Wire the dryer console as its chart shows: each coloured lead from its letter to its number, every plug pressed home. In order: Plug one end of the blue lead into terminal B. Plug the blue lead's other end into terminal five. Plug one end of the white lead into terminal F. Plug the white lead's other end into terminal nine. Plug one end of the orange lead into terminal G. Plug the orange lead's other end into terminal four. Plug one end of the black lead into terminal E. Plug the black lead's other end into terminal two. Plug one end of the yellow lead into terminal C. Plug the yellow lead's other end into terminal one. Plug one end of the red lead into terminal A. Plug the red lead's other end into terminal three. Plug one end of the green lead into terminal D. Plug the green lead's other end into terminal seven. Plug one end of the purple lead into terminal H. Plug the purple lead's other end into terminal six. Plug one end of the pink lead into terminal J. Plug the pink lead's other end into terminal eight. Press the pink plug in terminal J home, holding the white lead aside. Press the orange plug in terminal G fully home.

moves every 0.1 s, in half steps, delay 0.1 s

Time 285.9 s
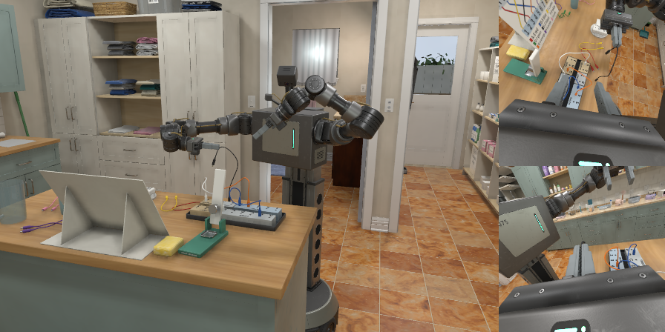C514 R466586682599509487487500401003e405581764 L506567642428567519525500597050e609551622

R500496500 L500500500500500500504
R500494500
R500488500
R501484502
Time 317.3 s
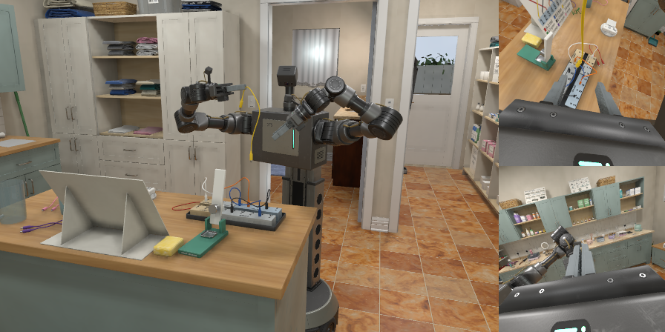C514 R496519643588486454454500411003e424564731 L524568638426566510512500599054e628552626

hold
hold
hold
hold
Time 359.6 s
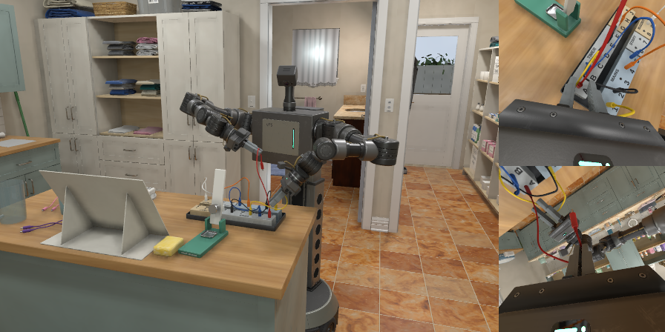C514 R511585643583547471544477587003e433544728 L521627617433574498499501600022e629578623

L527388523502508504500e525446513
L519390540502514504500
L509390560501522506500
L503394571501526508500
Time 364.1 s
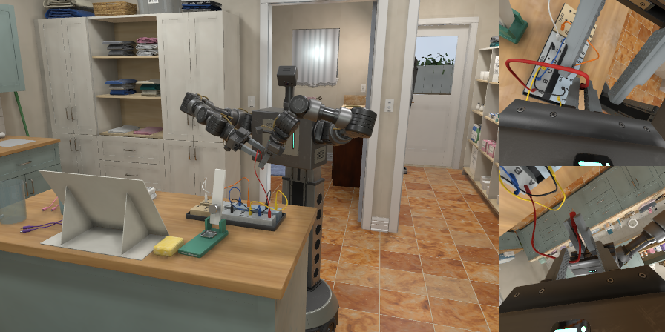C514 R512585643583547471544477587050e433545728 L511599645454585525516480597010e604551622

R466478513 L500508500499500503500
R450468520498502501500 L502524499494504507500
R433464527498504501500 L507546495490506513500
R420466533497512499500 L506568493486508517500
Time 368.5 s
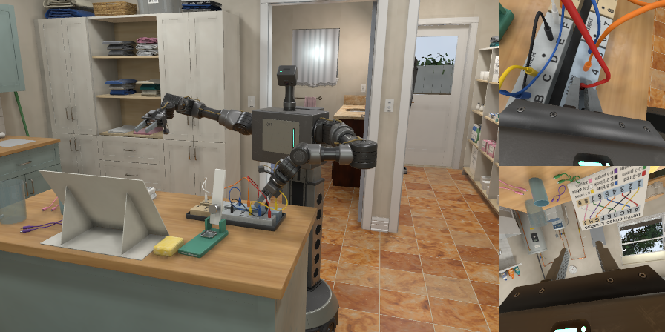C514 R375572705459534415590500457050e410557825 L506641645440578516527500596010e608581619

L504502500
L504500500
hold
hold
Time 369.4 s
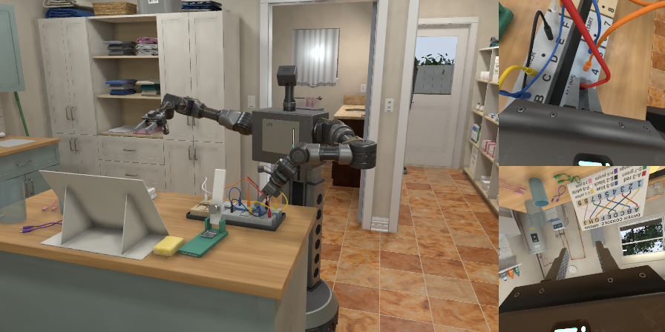C514 R375572705459534415590500457050e410557825 L506641645441579516527500596010e607581618

L503500501500500500511
hold
hold
hold
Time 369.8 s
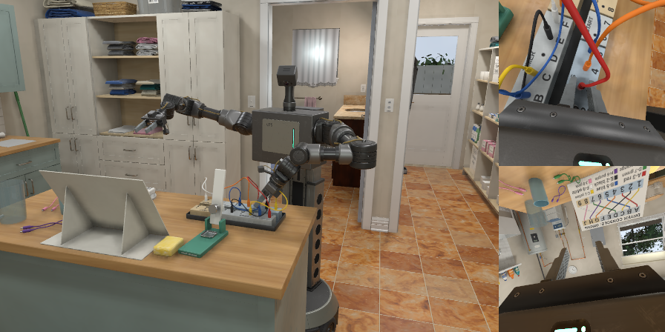C514 R375572705459534415590500457050e410557825 L507641645441579516527500596021e607581619

hold
L500496500
L504492498
L505480498
L507468497
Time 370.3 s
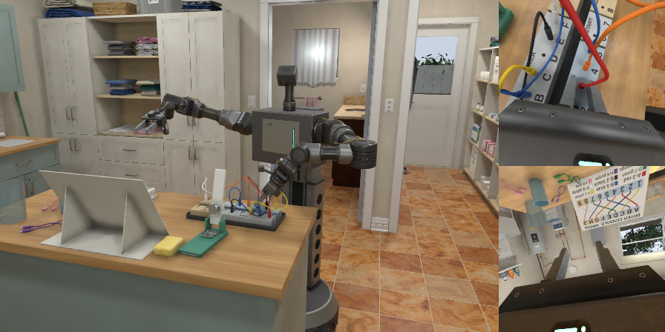C514 R375572705459534415590500457050e410557825 L507640645441579517527500596021e608580619

L505464498
L504470500
L502484499
L500494500
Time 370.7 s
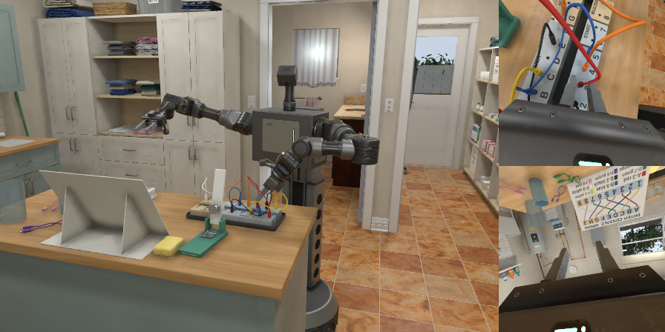C514 R375572705459534415590500457050e410557825 L508634644441579516527500596021e609577619

hold
hold
hold
L502496499
L504492498
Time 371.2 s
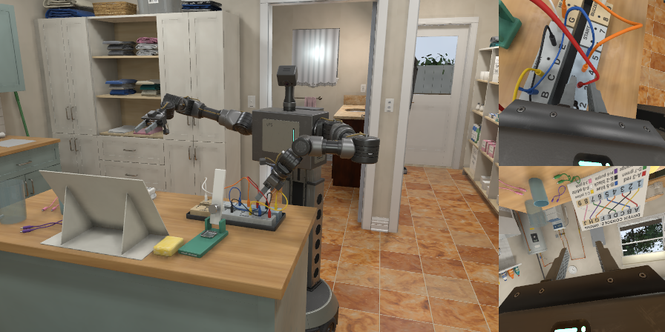C514 R375572705459534415590500457050e410557825 L508633644441579516527500596021e609576619

L504488498
L504488500
L504488500
L504488498
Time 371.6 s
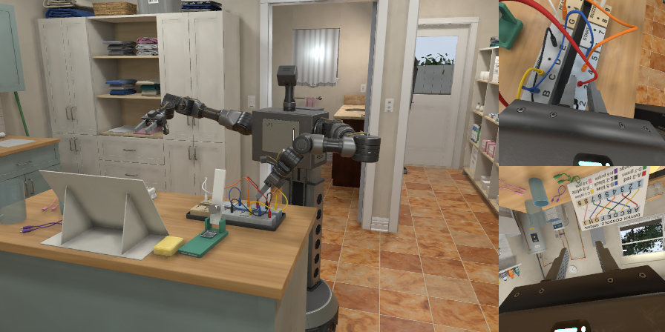C514 R375572705459534415590500457050e410557825 L509631644441579517527500596021e610575619

L502488499
L502488499
L504488498
L504488498
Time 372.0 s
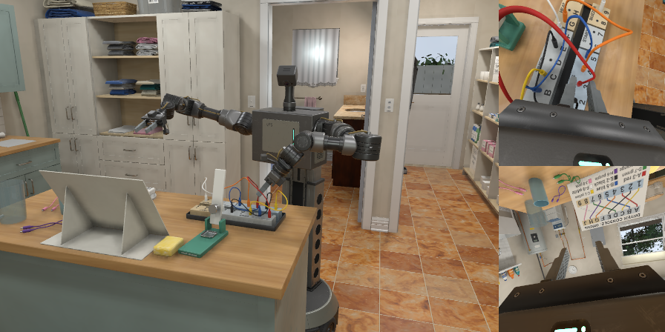C514 R375572705459534415590500457050e410557825 L509628644441579516527500596021e610574619

L504488500
L504488500
L504490498
L502490499
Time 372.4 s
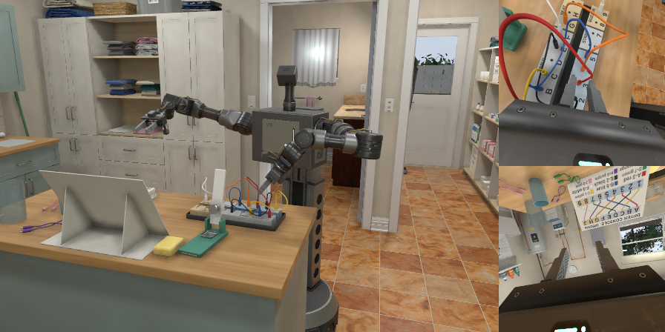C514 R375572705459534415590500457050e410557825 L510626644441579516527500596021e611572619

L502488499
L504488498
L504490498
L504488500
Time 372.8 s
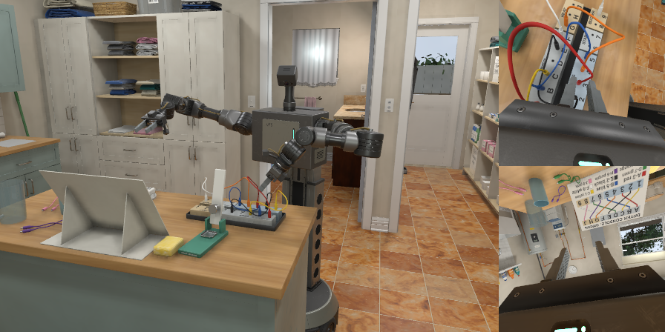C514 R375572705459534415590500457050e410557825 L511624643441579517527500596021e612571619

L504488500
L504488498
L502488499
L502488499
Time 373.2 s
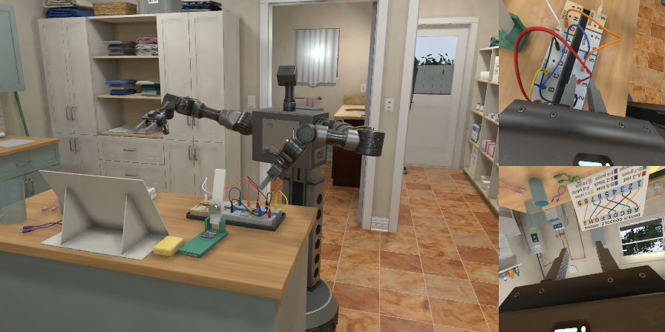C514 R375572705459534415590500457050e410557825 L512621643441579516527500596021e613570619

L504490498
L504490498
L504488500
L504488500
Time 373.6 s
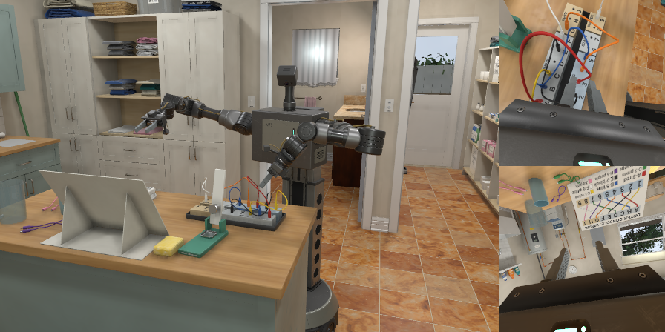C514 R375572705459534415590500457050e410557825 L512619643441579517527500596021e613568619

L504488498
L504488498
L504490498
L502494499
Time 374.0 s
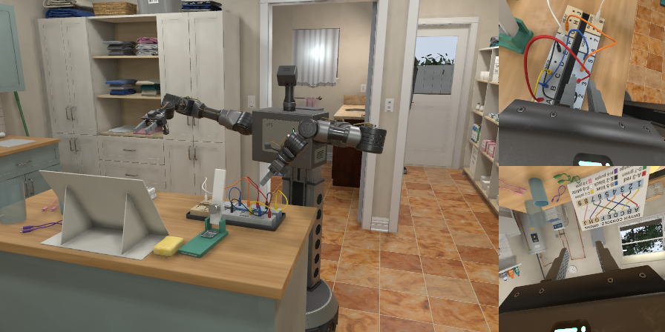C514 R375572705459534415590500457050e410557825 L513616643441579516527500596021e614567620

hold
hold
hold
L500496500
L500488500e499484503
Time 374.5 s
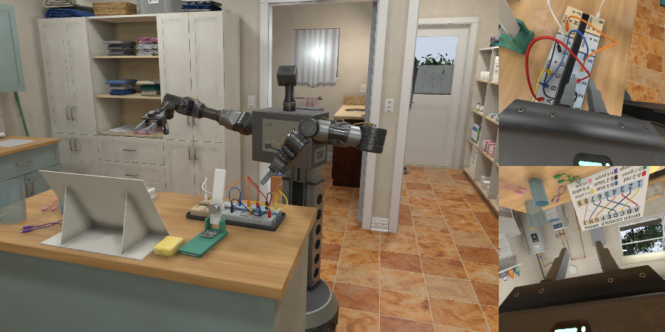C514 R375572705459534415590500457050e410557825 L513616643441579516527500596021e614567620

L500466500
L501440502
L501408502
L500384500499500498500
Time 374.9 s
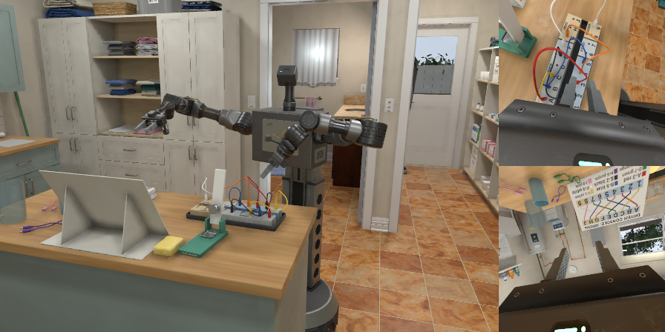C514 R375572705459534415590500457050e410557825 L513607643441579517527500596021e615562620

L497368499
L497366499e490420522
L497374488502498504500e495430524
L494390470503498507500e497450519
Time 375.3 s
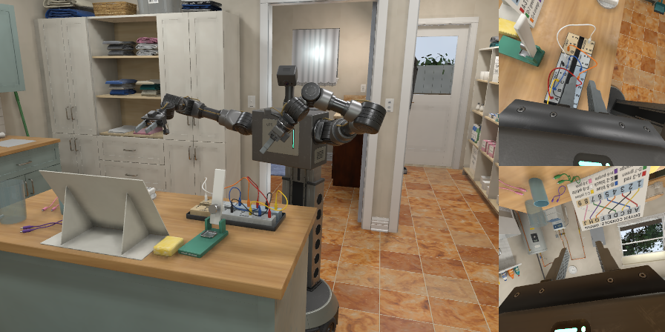C514 R375572705459534415590500457050e410557825 L513580642441579516527500596021e613547624

L487422436505494515500e503482507
L481452406505492522500e512510497
L476480380506490528500e517536488
L474490371507488532500e513546485
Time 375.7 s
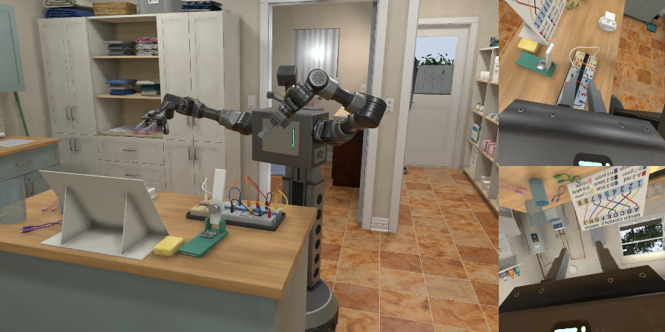C514 R375572705459534415590500457050e410557825 L510565628431571516523500597021e613542626

L479496382506488530500e507544486
L482498403504490524500e504536489
L489498439500492515500
L493500468500496509500
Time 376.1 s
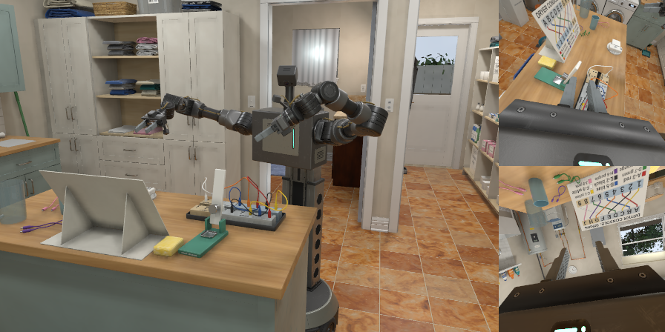C514 R375572704459534415590500457050e410557825 L506564605418556514516499599021e614549623

L497502488500498504500
hold
hold
L500500500
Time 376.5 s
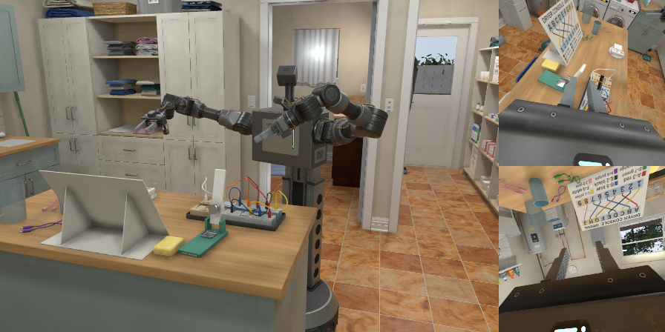C514 R375572705459534415590500457050e410557825 L505564603416553513515500599021e614551623

B500500503
B500500509
B500500516
B500500522
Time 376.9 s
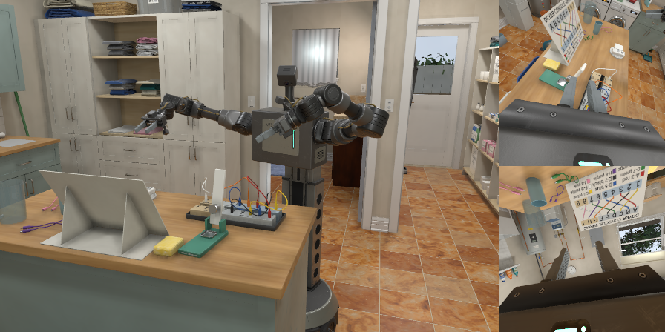C514 R376572702461534415591500458050e409557824 L508564602416553511513500599021e616551623

R503498497 L504500498 B500500529
B500500536
B500500541
L504500498 B500500546
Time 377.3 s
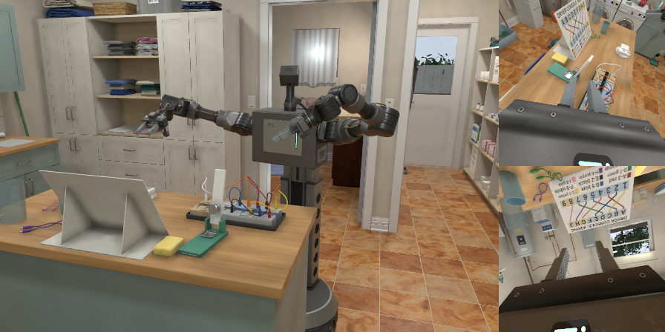C514 R383572685469534411594500467050e405557811 L523564598416553503504500600021e628551629

R502500499 B500500551
B500500557
B500500561
R502498499 B500500566
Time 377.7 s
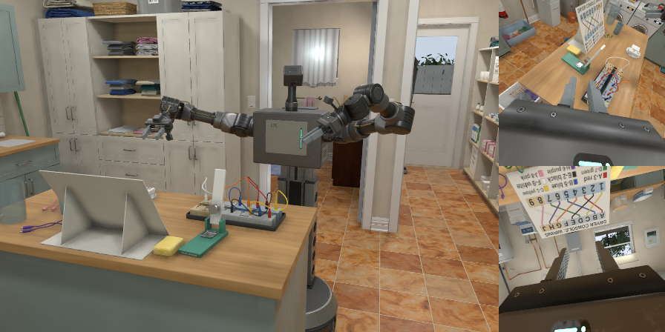C514 R398572658483534407598500482050e400557787 L551564594416553490488500599021e648551641

R502498499 B500500570
L501498502500498500500 B500500575
B500500578
L503500501 B500500581
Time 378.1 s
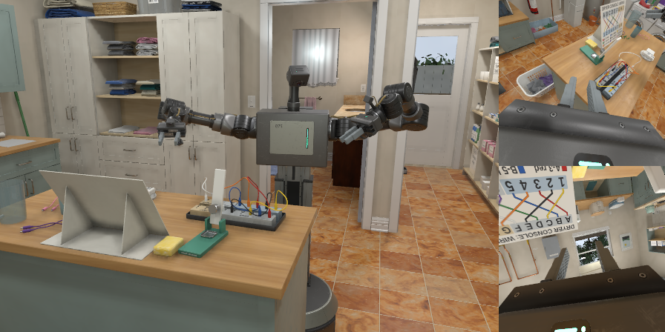C514 R424572626503534406600500503050e399556754 L587564597420553472466500594021e672551662

L503500501 B500500582
R502500499 B500500583
R500500500 B500500586
B500500587
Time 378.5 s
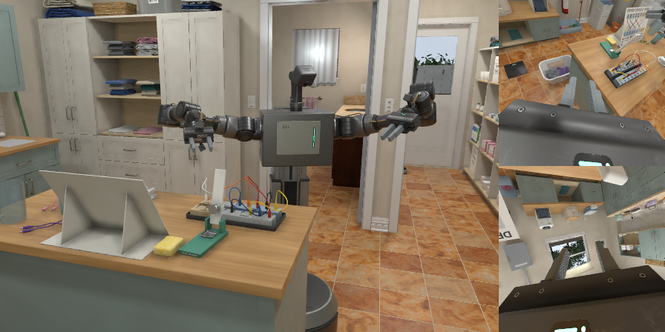C514 R463572597526534410596500528050e406556715 L628564609430553453444500583021e694551693

B500500586
B500500587
B500500585
B500500585
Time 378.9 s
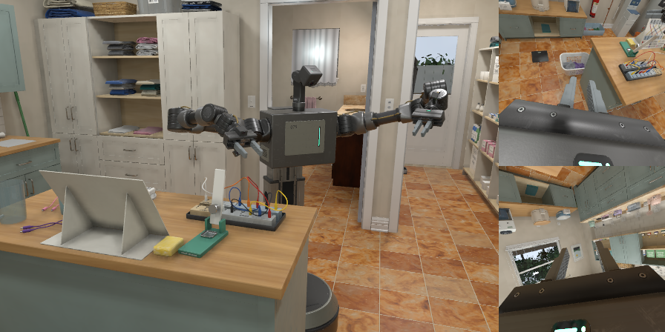C514 R509572579548534419586500551050e424556678 L666564632444553437425500566021e708551730

B500500582
B500500580
B500500578
B500500575
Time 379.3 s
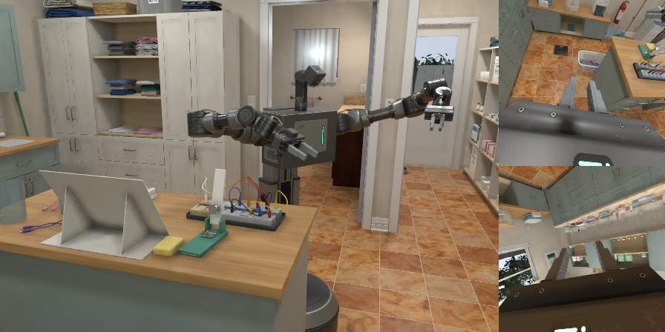C514 R557572573567534434571500571050e450556648 L696564662461553425411500546021e712551768

B500500571
B500500567
B500500563
R496500502 B500500558
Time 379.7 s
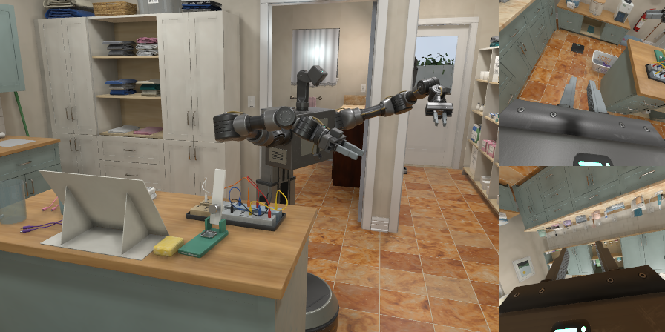C514 R597572576579534449554500584050e478556627 L714564693478553418403500526021e708551801

B500500554
L497498499 B500500548
B500500542
B500500536
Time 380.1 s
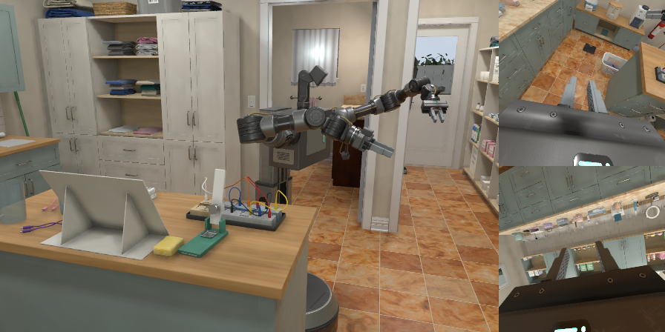C514 R625572585586534462541500591050e501557616 L723564718491553416401500511021e701551825

R497500497 L499500498 B500500530
B500500524
L499500498 B500500517
R497498499 L498500496500502500500 B500500510
